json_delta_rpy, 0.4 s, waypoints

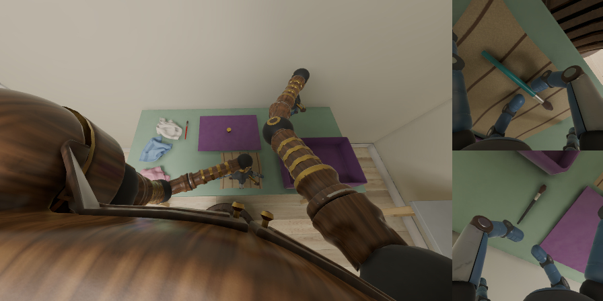R 848 -141 989, 0 0 -100, -6 100 0, 26, tips 0 -23 163, 146 0 157, 0 23 163, -146 0 157. L 397 16 812, 0 0 -100, -95 -32 0, 23, tips 0 21 163, 144 0 159, 0 -21 162, -146 0 158. Base. Head 17 63. Camera 98 19 1783, 43 13 -89, 29 -96 0

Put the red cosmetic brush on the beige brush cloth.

{"right": {"position": {"x": 0.0, "y": 0.1, "z": 0.0}, "thumb": {"thumb_x": 0.0, "thumb_y": -0.2, "thumb_z": -0.2}, "index": {"index_x": -0.2, "index_y": 0.0, "index_z": 0.2}, "middle": {"middle_x": 0.0, "middle_y": 0.0, "middle_z": -0.4}, "ring": {"ring_x": 0.2, "ring_y": 0.0, "ring_z": 0.0}}, "left": {"position": {"x": 9.1, "y": 28.1, "z": 69.2}, "rotation": {"roll": 0.0, "pitch": 0.0, "yaw": -8.2}, "grip": 0.13, "thumb": {"thumb_x": 0.0, "thumb_y": 1.0, "thumb_z": 0.0}, "index": {"index_x": 2.3, "index_y": 0.0, "index_z": -2.3}, "middle": {"middle_x": 0.0, "middle_y": -0.2, "middle_z": 0.0}, "ring": {"ring_x": -0.1, "ring_y": 0.0, "ring_z": -0.4}}}
